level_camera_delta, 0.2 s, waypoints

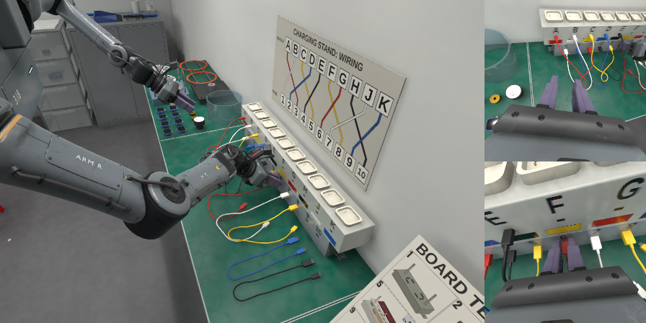R 114 658 741, 72 64 27, 35 1 -94, 15. L -191 527 1011, 77 64 1, 1 0 -100, 30. Base. Camera 713, 0 61 79, 100 -1 0

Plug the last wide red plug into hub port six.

R499499499500500500515 L500500500 B500500500
